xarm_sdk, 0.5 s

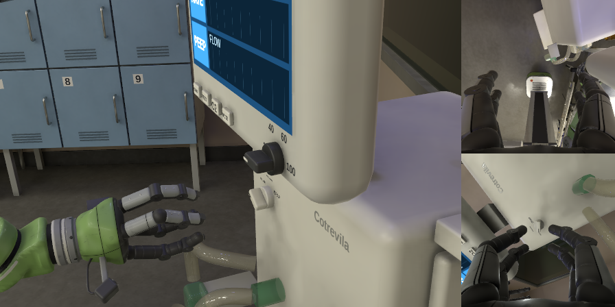R 612 -221 984, 96 29 2, -13 50 -86, 34, tips 18 -25 147, 18 25 147, -18 25 147, -18 -25 147. L 637 34 1244, 0 0 -100, 0 -100 0, 126, tips 18 74 147, 18 -74 147, -18 -74 147, -18 74 147. Camera 710 -836 1339, -6 92 -39, 100 4 -5
right.set_servo_cartesian([612.4, -221.0, 983.7, -88.5, 30.9, -72.6])
right.set_gripper_position(228)
right.move_thumb(18.4, -25.0, 146.6)
right.move_index(18.4, 24.8, 146.6)
right.move_middle(-18.4, 24.8, 146.6)
right.move_ring(-18.4, -24.8, 146.7)
left.set_servo_cartesian([637.5, 33.8, 1244.3, -180.0, 0.1, 0.0])
left.set_gripper_position(850)
left.move_thumb(18.4, 74.0, 146.6)
left.move_index(18.4, -74.1, 146.5)
left.move_middle(-18.4, -74.1, 146.5)
left.move_ring(-18.4, 74.1, 146.5)

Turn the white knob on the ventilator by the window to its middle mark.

right.set_servo_cartesian([618.5, -215.5, 983.7, -89.9, 30.3, -67.8])
right.set_gripper_position(227)
right.move_thumb(18.4, -25.0, 147.1)
right.move_index(18.4, 25.1, 146.7)
right.move_middle(-18.4, 25.1, 146.7)
right.move_ring(-18.4, -25.1, 146.7)
left.set_servo_cartesian([637.1, 33.5, 1244.4, -180.0, 0.0, 0.0])
